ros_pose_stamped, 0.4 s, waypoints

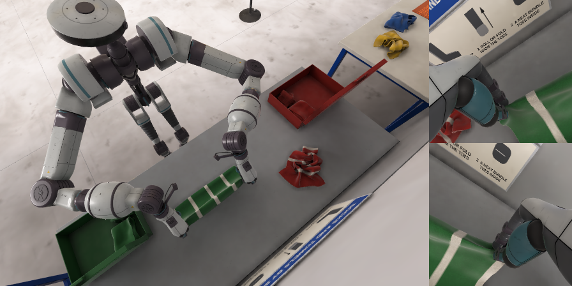R 768 -195 980, -1 0 -100, 100 0 -1, 0, tips 21 44 154, 30 62 155, 7 63 154. L 768 171 979, -1 1 -100, -100 -1 1, 0, tips 21 -41 154, 30 -61 154, 7 -62 155. Base. Camera 942 -53 1988, -38 20 -90, 58 81 -7
right_pose: {position: {x: 0.7683, y: -0.1954, z: 0.9799}, orientation: {x: -0.708, y: -0.706, z: 0.002, w: 0.004}}
right_gripper: {position: 0.0000}
right_thumb: {thumb_x: 0.0206, thumb_y: 0.0438, thumb_z: 0.1538}
right_index: {index_x: 0.0304, index_y: 0.0623, index_z: 0.1548}
right_middle: {middle_x: 0.0069, middle_y: 0.0629, middle_z: 0.1539}
left_pose: {position: {x: 0.7685, y: 0.1714, z: 0.9794}, orientation: {x: 0.709, y: -0.705, z: -0.005, w: 0.001}}
left_gripper: {position: 0.0001}
left_thumb: {thumb_x: 0.0207, thumb_y: -0.0408, thumb_z: 0.1539}
left_index: {index_x: 0.0296, index_y: -0.0610, index_z: 0.1544}
left_middle: {middle_x: 0.0070, middle_y: -0.0615, middle_z: 0.1546}
base: {forward: 0.0000, left: 0.0000, turn_left: 0.000}

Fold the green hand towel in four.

right_pose: {position: {x: 0.8043, y: -0.1968, z: 0.9499}, orientation: {x: -0.708, y: -0.706, z: 0.000, w: 0.000}}
right_thumb: {thumb_x: 0.0253, thumb_y: 0.0776, thumb_z: 0.1397}
right_index: {index_x: 0.0281, index_y: 0.0405, index_z: 0.1449}
right_middle: {middle_x: 0.0070, middle_y: 0.0535, middle_z: 0.1490}
left_pose: {position: {x: 0.8045, y: 0.1701, z: 0.9494}, orientation: {x: 0.710, y: -0.704, z: -0.003, w: -0.005}}
left_gripper: {position: 0.0000}
left_thumb: {thumb_x: 0.0255, thumb_y: -0.0747, thumb_z: 0.1401}
left_index: {index_x: 0.0284, index_y: -0.0395, index_z: 0.1446}
left_middle: {middle_x: 0.0069, middle_y: -0.0507, middle_z: 0.1488}
base: {forward: 0.0001, left: 0.0001, turn_left: 0.000}
